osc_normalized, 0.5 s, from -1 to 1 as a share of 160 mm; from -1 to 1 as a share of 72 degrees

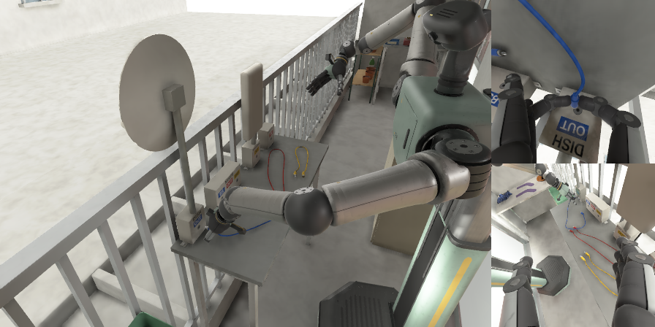R 360 -464 382, 36 71 -60, 81 -56 -17, 126, tips 0 -75 145, 23 74 147, 0 74 147, -23 74 147. L 715 122 45, 45 -35 -82, 23 94 -27, 8, tips 0 16 129, 23 -85 142, 0 -10 130, -23 -75 146. Base. Camera 386 882 866, 21 -81 -55, -97 -23 -3

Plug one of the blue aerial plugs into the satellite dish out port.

[0.000, 0.000, 0.000, 0.000, 0.000, 0.000, -1.00, 0.000, 0.000, 0.000, 0.000, 0.000, 0.000, 0.000, 0.000, 0.000, 0.000, 0.000, 0.000, 0.044, 0.023, -0.010, 0.000, 0.006, -0.008, 1.00, 0.000, 0.000, 0.000, 0.000, -0.007, -0.005, 0.000, 0.000, 0.000, 0.000, -0.013, -0.004, 0.000, 0.000, 0.000]
